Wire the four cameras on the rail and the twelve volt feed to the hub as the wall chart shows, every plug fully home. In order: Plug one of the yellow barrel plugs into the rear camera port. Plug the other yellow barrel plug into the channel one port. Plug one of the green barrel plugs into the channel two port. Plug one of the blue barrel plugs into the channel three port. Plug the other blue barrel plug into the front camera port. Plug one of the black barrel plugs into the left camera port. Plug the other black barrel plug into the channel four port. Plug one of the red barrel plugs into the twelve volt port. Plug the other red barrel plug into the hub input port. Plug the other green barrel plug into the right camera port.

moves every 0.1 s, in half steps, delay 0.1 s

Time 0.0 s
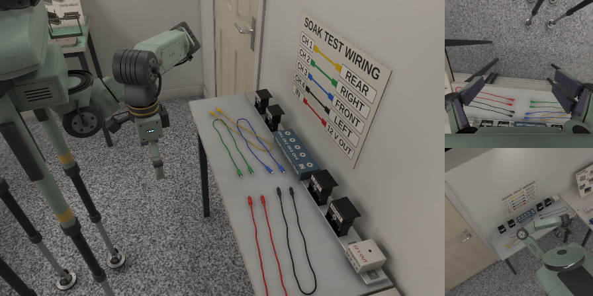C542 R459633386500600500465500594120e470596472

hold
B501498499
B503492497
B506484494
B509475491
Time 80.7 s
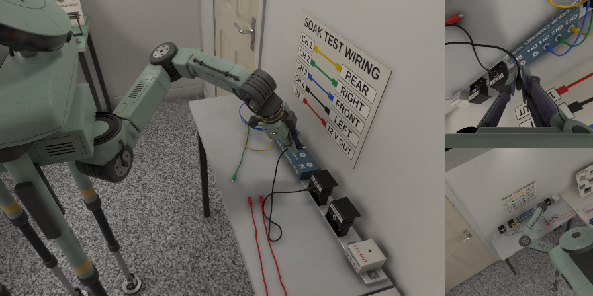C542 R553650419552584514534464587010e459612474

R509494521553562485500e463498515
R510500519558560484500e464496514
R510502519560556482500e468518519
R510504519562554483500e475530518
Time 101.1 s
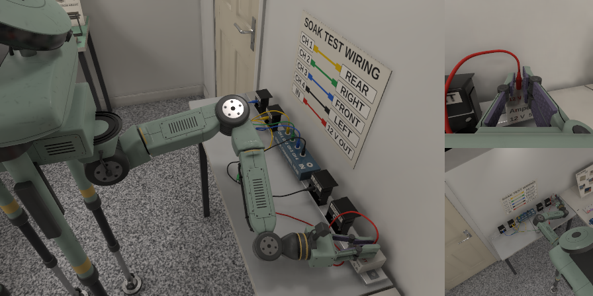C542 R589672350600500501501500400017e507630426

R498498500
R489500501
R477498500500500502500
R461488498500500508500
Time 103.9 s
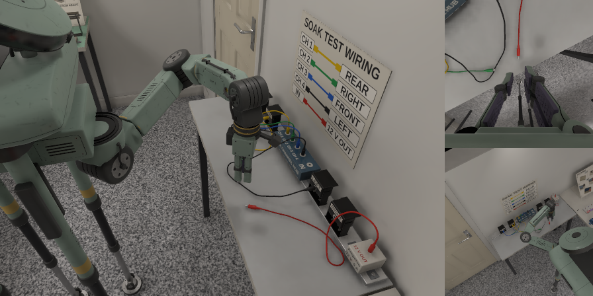C542 R515653395500600500475500403021e470615469

R517526496
R531546491
R542562490500502500500e527526490
R542578490e527534492
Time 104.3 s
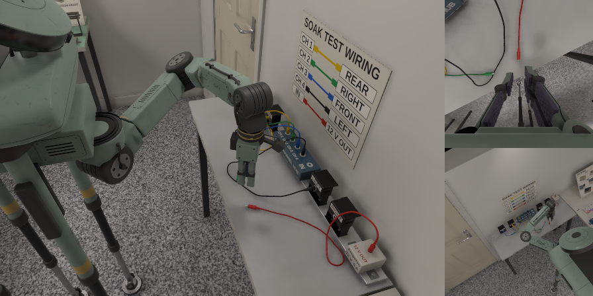C542 R518658394500600500475500403021e472618468

R537586493e525538492
R522584495e515540500
R511580497e507538504
R502562499e500528506
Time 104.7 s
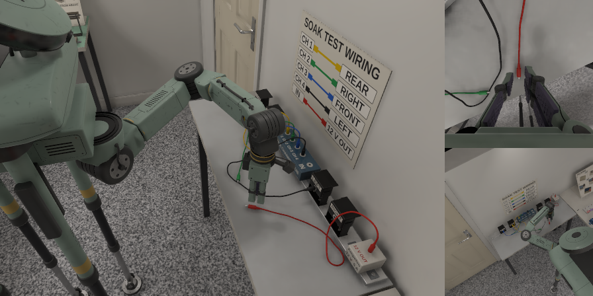C542 R526675392499600500474500403021e477625467

R500548500
R500528502
R500516502
hold
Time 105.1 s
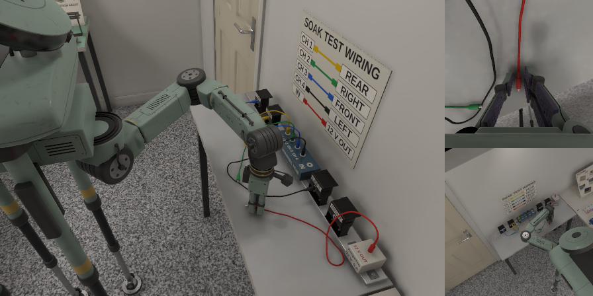C542 R526686392500600500474500403021e478630468

hold
R500500500500500500478
hold
hold
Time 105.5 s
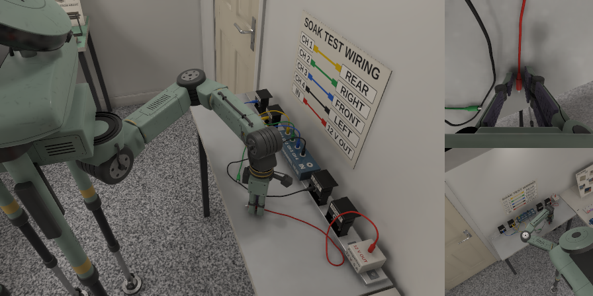C542 R526686392500600500474500403019e477631468

hold
hold
hold
hold
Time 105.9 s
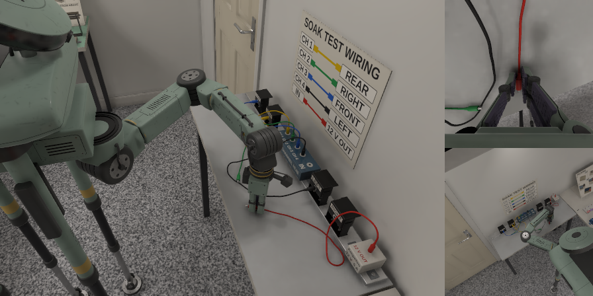C542 R526686392500600500474500403010e478631468

hold
hold
hold
R500484500
R500464500
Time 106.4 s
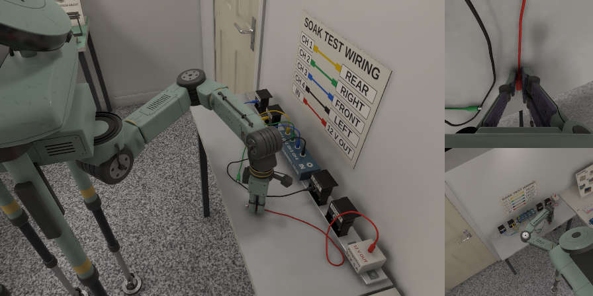C542 R526686392500600500474500403010e478631468

R502434500
R505414503501498496500e496456493
R517406515504494484500e482440498
R532410527507488471500
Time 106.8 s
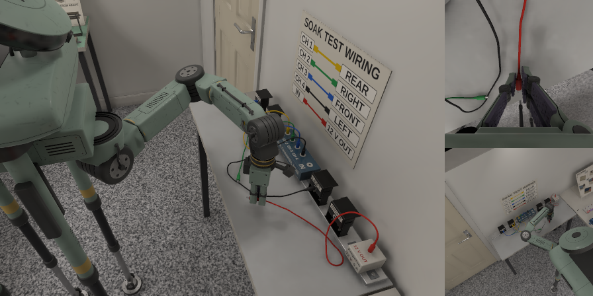C542 R527674392501600500474500403010e477625467

R553418542509480455500
R569428554509474440500
R574440560507472432500e439474528
R572450559506474427500e439486530
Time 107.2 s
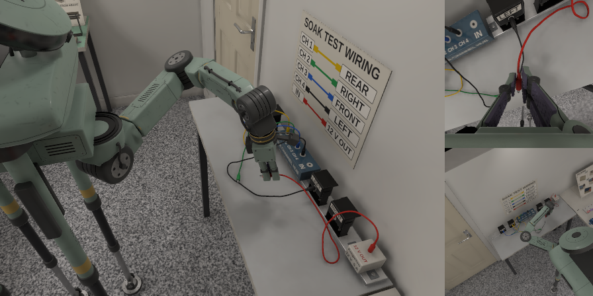C542 R536657401529595508489512401010e469616470

R570468557505478421500
R565484553504482417500
R558500548502486418500e461548533
R553506542501490422500e472554528
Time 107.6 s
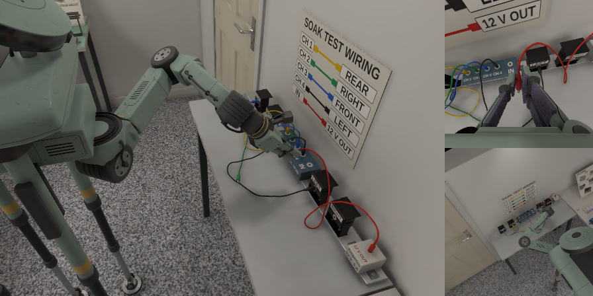C542 R551650413571567520514515402010e458616476

R548510537500494426500
R545514536500496428500
R538524528501498440500
R532540520501500457500
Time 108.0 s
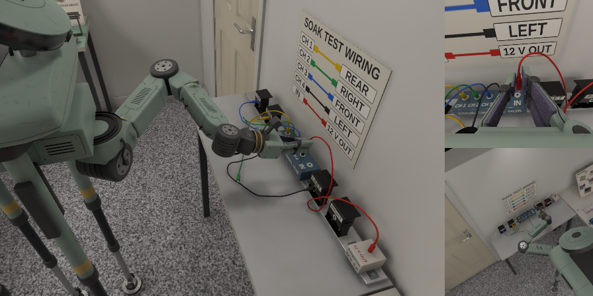C542 R561651422594521526526505403010e454632481

R524554512501500473500
R519564507
R514558501
R508544502
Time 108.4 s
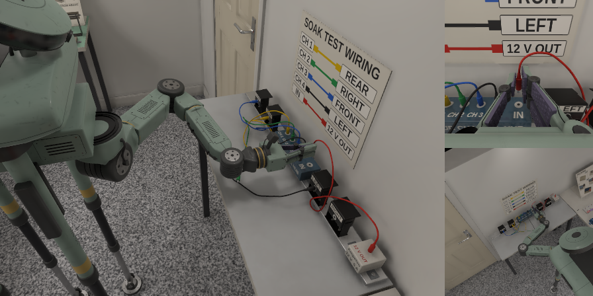C542 R567661425596500527527500404010e455648481

R504524501
R502510500
hold
hold
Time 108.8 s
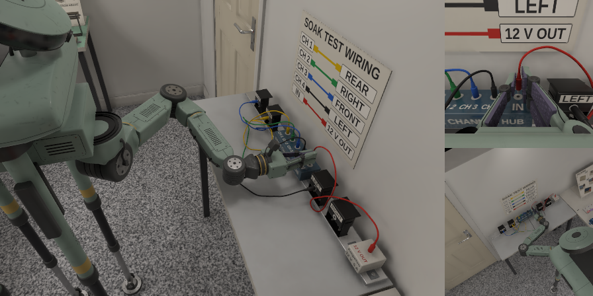C542 R568667425596501527527500404010e456652481

hold
R500504502
R500508502499500498500
R500512502
R500514502
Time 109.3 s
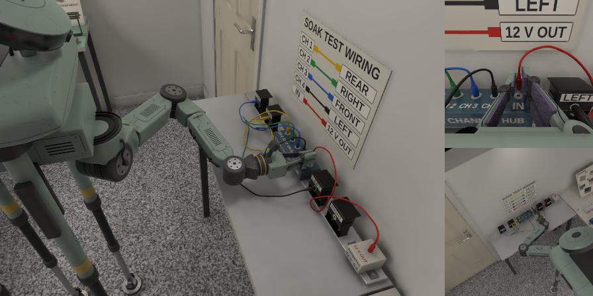C542 R568668425596500527527500404010e456652481

R500514502500500502500
R500516500
R500520500
R500524500
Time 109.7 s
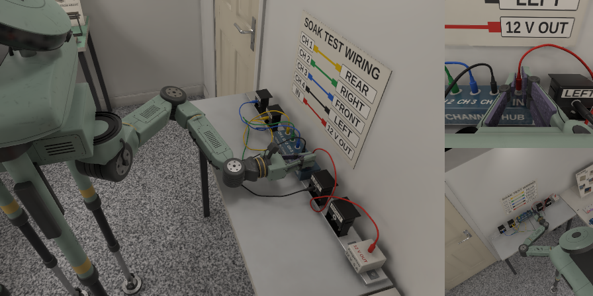C542 R568670425596500527527499404010e456654481

R500524500499500504500
R502526500
hold
hold
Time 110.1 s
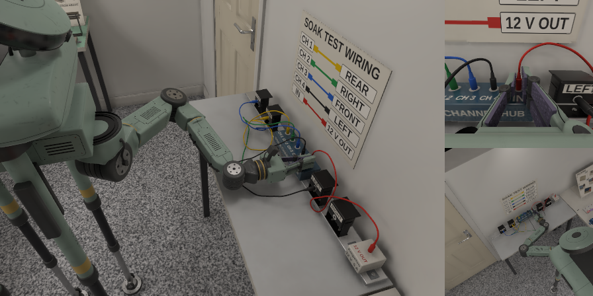C542 R568672425596499527527499404010e456656480

R500510500
R500502500501500504512
R500502500501500502500
hold
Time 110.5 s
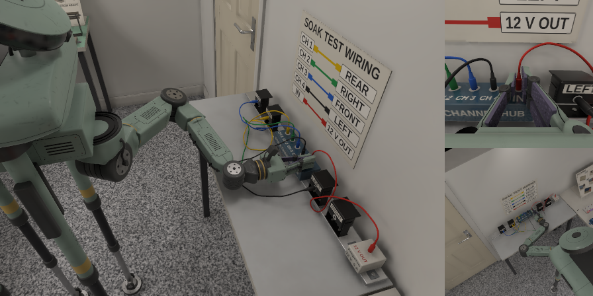C542 R568672425596500527527499404011e456655480

hold
R498498500
R490498498
R479498495500500502500
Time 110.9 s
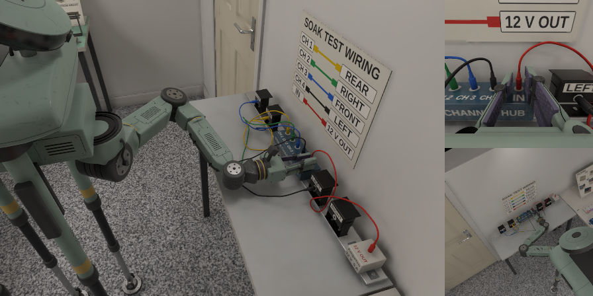C542 R568672425596500527527500404022e456655480

R463488491498500508500
R453474488496500517500
R452452488490500532500e478446513
R453438490487500544500
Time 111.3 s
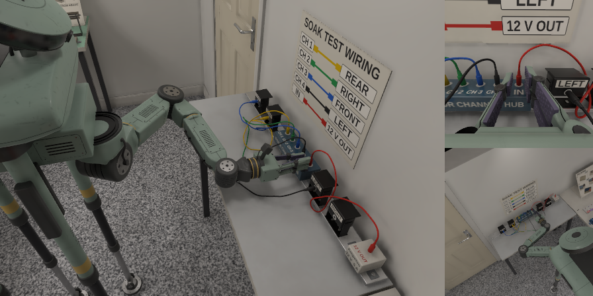C542 R561669424596506526526500404022e453652482

R453432488483500551500
R455434489481498553500
R453444488475494551500
R445460488463484550500
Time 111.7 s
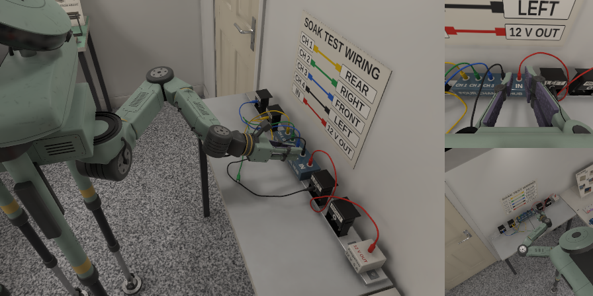C542 R551657422588540524527498404022e449634483

R439480489453474548500
R434494492447464546500
R432504493449456545500
R430508493451450546500
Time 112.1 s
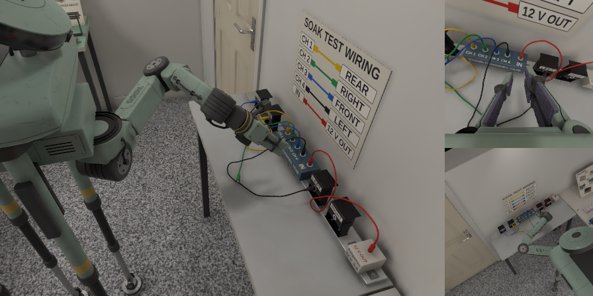C542 R539651419566573518545481413022e450627482

R430508493457446547500e508474492
R429508495461444550500e486440490
R432506493467444549500e483432487
R435506494473442549500e492454490
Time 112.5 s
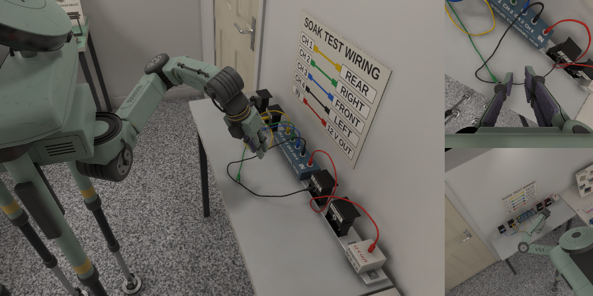C542 R524653417534594510578478442022e451622480

R446506495481450543500e502476492
R462504497488464530500
R478502499493478519500
R492502500
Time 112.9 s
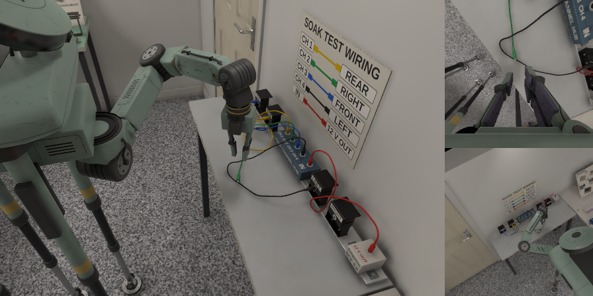C542 R512653416504600501597496474022e450615479

hold
hold
hold
R502510507500498502500
R504524517500496502500
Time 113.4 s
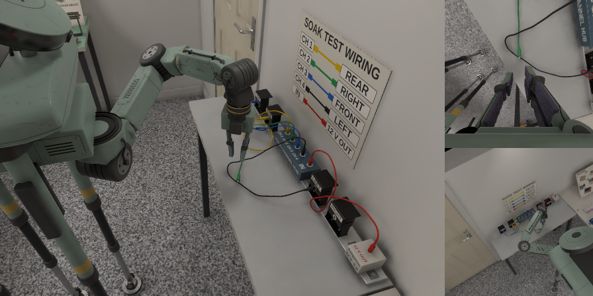C542 R511654416501600500598499478022e450615479

R507546531500492502500
R508564541500490500500e477534517
R510578542500488500500e477538517
R510584535500490498500e480542515
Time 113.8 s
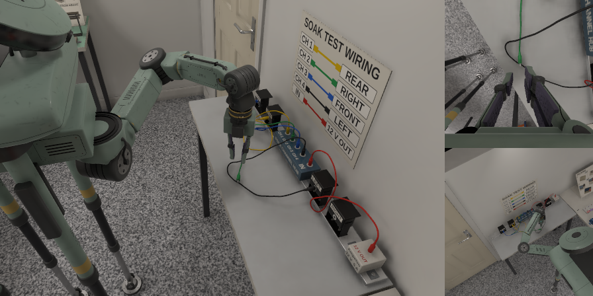C542 R513662421499600500598501483022e448620481

R505584520500494498500e489542512
R502578509e494538509
R499564504
R500548502
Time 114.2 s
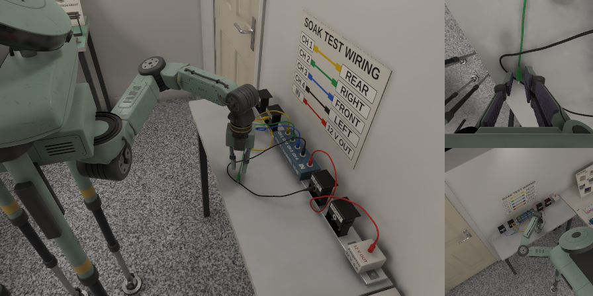C542 R514679426500600500599500488022e445628484

R500526500
R500514500
hold
hold
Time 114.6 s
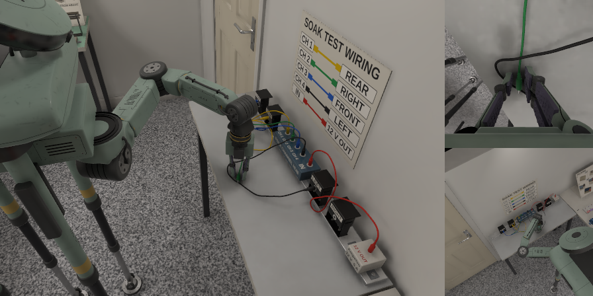C542 R514686426500600500599500488022e445632484

hold
R500500498500500500478
hold
R500500500
hold
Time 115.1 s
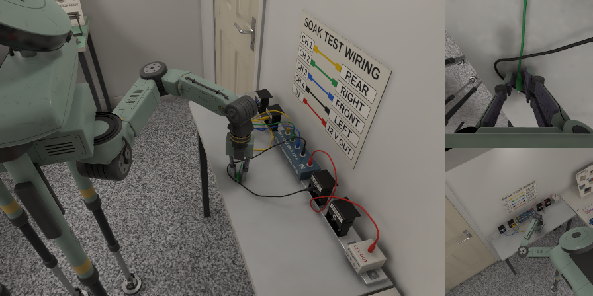C542 R514686426500600500599500488018e445632484

hold
hold
hold
hold
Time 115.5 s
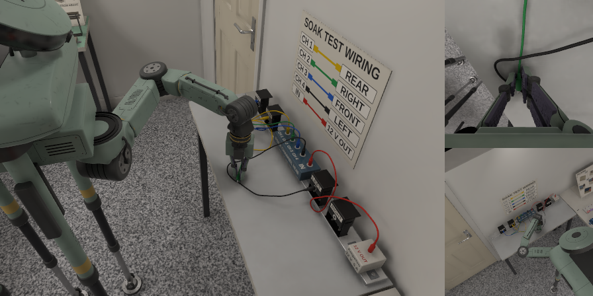C542 R514686426500600500599500488010e445632484

hold
hold
R501488496
R502476492
